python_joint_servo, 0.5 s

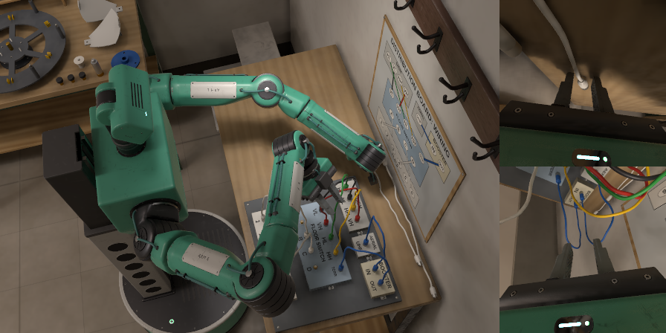R joints 134 41 -115 120 86 -101 -60, 537 -270 292, 41 -51 -76, 77 63 0, 32. L joints 90 -12 -123 39 84 -96 -50, 740 44 4, 12 66 -75, -98 18 0, 28. Torso joints 605. Base. Camera 292 -818 1542, 4 50 -87, 97 -23 -9
right.servo_j([2.340, 0.717, -2.009, 2.102, 1.495, -1.769, -1.055])
right.gripper.move(0.032)
left.servo_j([1.572, -0.209, -2.153, 0.688, 1.469, -1.678, -0.866])
left.gripper.move(0.028)
torso.move(0.605)
base.move(0.000, 0.000, 0.000)

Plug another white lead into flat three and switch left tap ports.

right.servo_j([2.341, 0.717, -2.008, 2.103, 1.495, -1.770, -1.055])
left.servo_j([1.599, -0.152, -2.144, 0.780, 1.464, -1.676, -0.837])
